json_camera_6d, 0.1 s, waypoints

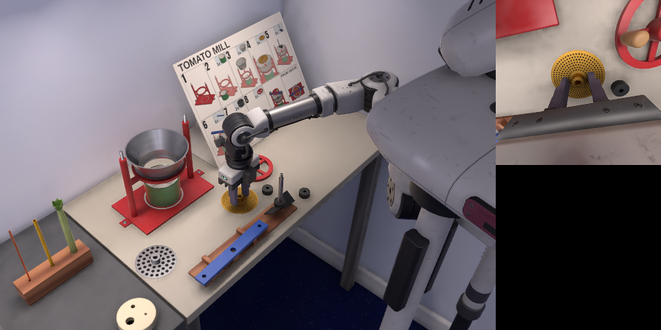R -22 83 1371, 0 75 66, 64 -51 58, 36. Base. Camera 1802, 0 -75 -66
{"arm": {"position": [-0.022, 0.083, 1.371], "rotation": [-0.772, -0.421, 0.476, 0.635, -0.512, 0.578], "gripper": 0.036}, "base": [0.000, 0.000, 0.000]}

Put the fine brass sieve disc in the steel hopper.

{"arm": {"position": [-0.022, 0.082, 1.371], "rotation": [-0.767, -0.426, 0.481, 0.642, -0.508, 0.574], "gripper": 0.000}, "base": [0.000, 0.000, -0.001]}
